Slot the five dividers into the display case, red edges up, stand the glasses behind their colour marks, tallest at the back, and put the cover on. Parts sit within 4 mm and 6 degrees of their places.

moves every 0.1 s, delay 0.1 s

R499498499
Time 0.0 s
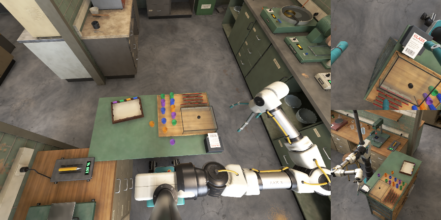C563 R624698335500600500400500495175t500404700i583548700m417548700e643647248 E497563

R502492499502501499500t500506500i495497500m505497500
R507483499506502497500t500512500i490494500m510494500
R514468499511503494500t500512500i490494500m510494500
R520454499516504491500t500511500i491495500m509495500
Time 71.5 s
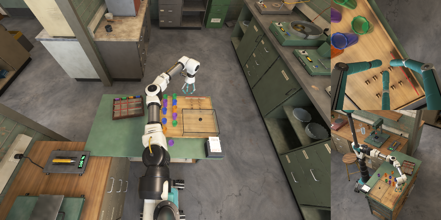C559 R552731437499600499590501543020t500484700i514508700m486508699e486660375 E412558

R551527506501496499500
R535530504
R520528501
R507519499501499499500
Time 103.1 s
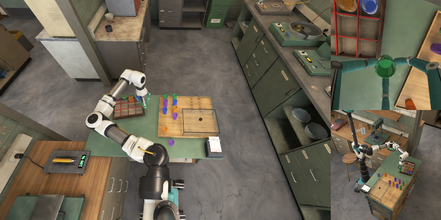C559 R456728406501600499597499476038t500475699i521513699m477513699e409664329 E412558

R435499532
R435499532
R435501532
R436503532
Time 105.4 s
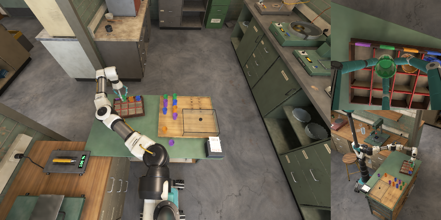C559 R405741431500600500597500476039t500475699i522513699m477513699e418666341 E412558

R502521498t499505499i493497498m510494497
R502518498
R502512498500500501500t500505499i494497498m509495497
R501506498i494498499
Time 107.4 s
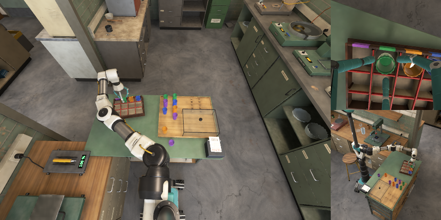C559 R405746431500600500597500476055t500466699i529517699m470517699e419669341 E412558

hold
R502495499e508503507
R502489499e511509508
R502481499e515510509
R502478498e517508509
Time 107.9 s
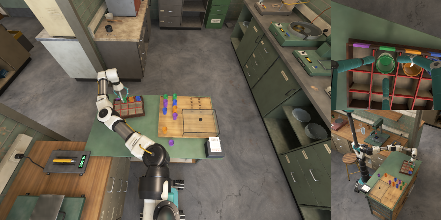C559 R405745431500600500597500476055t500466699i529517699m470517699e419671341 E412558

R501480497e518506510
R501487497e516508510
hold
hold
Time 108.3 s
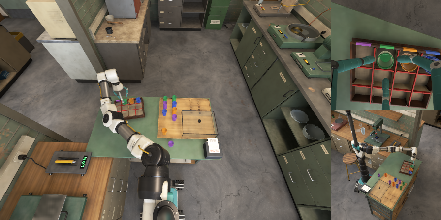C559 R405746431500600500597500476056t500466699i529517699m470517699e422681342 E412558

hold
hold
hold
R502497497
R508493493
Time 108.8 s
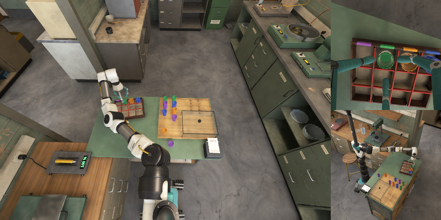C559 R405745431500600500597500476056t500466699i529517699m470517699e423682342 E412558

R515488485
R528487474
R538488463e487522472
R547493455e482517465
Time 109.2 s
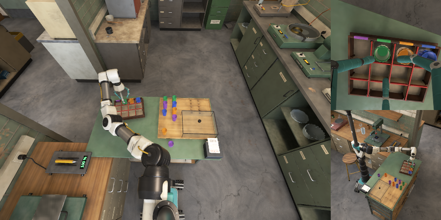C559 R410743426499600500597501476056t500466699i529517699m470517699e421685338 E412558

R552495450e478506464
R556498447e475494463
R557499447e475485466
R557499446e476476470
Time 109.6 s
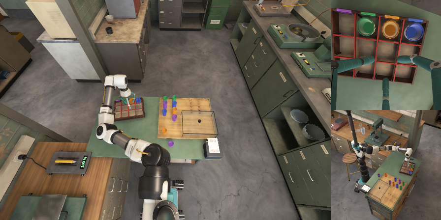C559 R426741412498600501597502476056t500466699i529517699m470517699e413689325 E412558

R557499446e480475475
R556499446e483474479
R556499447e488484483
R556499447e494494489
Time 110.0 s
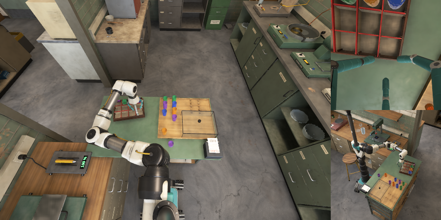C559 R443742395498600501597502476056t500466699i529517699m470517699e405682315 E412558

R556499448e497502492
R556499448e497492498
R556499447e498492501
R556499447e501495507
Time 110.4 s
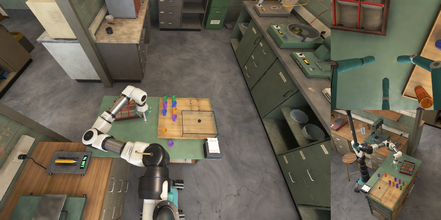C559 R461742379499600501597501476056t500466699i529517699m470517699e403679311 E412558

R556499447
R555499448
R555499448e507495524
R555499448e511493532
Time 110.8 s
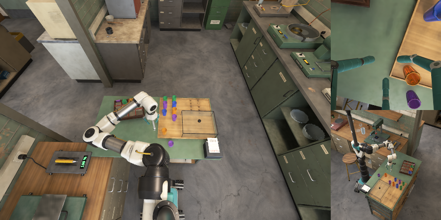C559 R479742362499600501597501476056t500466699i529517699m470517699e403678314 E412558

R555499447
R556501447499500499500
R555504449e531497554
R552510452e537497557
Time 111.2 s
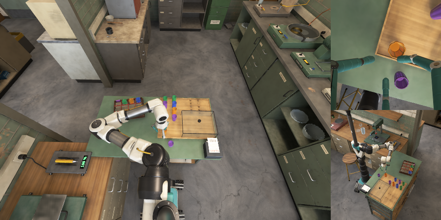C559 R496742345499600501597501476056t500466699i529517699m470517699e409677326 E412558

R546516456e542490558
R535522466e534498543
R522523477e524500527
R511517487
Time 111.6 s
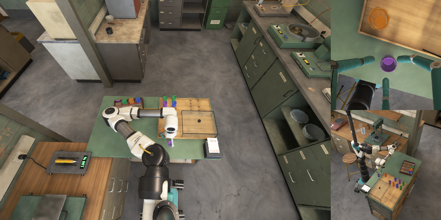C559 R510748332500600500597500476056t500466699i529517699m470517699e421676344 E412558

R505509494
hold
hold
hold
